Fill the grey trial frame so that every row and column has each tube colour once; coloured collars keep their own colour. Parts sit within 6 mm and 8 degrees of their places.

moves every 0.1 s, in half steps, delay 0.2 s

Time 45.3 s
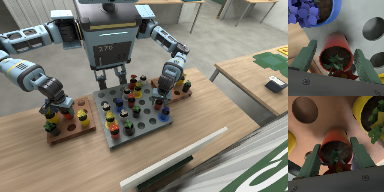C550 R409673350501600500401501515050e340596381 L543673376501600501401501514067e575615446

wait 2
R500476500 L500472500
R500452500e496482505 L502440501e509466495
R500428500 L502414501
R501418503 L502408505
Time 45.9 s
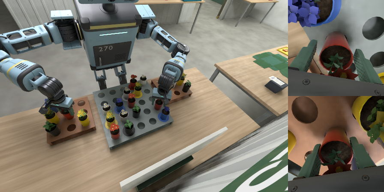C550 R409671350501600500401501516050e340596382 L543671376501600501401500514067e575614446

R514430507 L514426511
R528454516 L529460523
R555468529 L551478541
R576474541 L571482555
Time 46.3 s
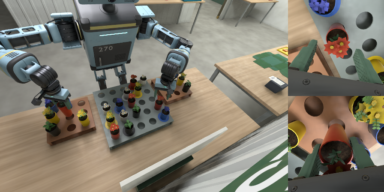C550 R410655351501600500401501516050e339592383 L545653377501600500401501514067e577606446

R586484548e563474453 L579490561e544488575
R587490549e572474453 L579494563
R587494549500498500500e578478453 L579496563
R587496549e585478457 L579500561
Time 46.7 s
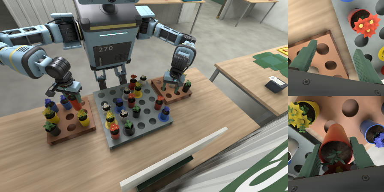C550 R425650359500600500401500515050e349587375 L559649388500600501401500514067e586604459

R588498547500500500500 L579500561
R588502547 L577502562
R586506548 L577506562
R584508547e597492478 L578508560
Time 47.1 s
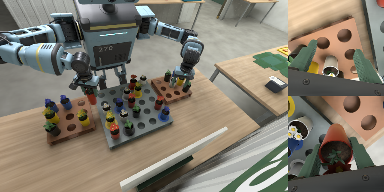C550 R444649370500600500401500515050e368582365 L576649401500600501401500514067e592602476

R582516546e601498484 L574512558
R576524541e594506490 L568516553
R556534532e571514495 L552526539
R535540519 L534528526
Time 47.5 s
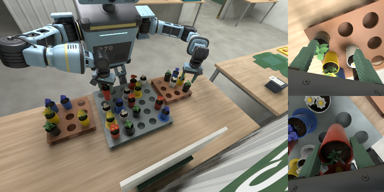C550 R463652381500600500401500515050e390582360 L593651415500600501401500514067e595602491

R516526508 L514518511
hold
L500500500499500497500
hold
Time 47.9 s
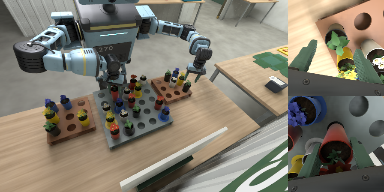C550 R472659386500600500401500515050e402585359 L601656421500600501401500514067e595603498

hold
R499512502 L500522500502500501496
R500526504501500498500 L500546500
R501544503 L500562500500500500496
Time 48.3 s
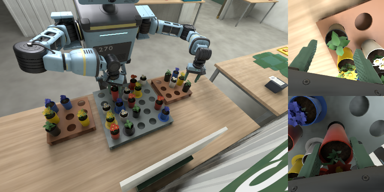C550 R472659386500600500401500515050e402585359 L601656421501600501401501514067e595603498

R500554500 L500564500
R500548500 L500556500
R500534500 L498540499
R500518500 L498520499
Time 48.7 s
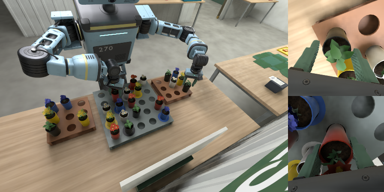C550 R472668387501600501401501515050e403591358 L601668421501600501401501514059e594606497

hold
hold
R499502502500500500517 L500500500499500502496
hold
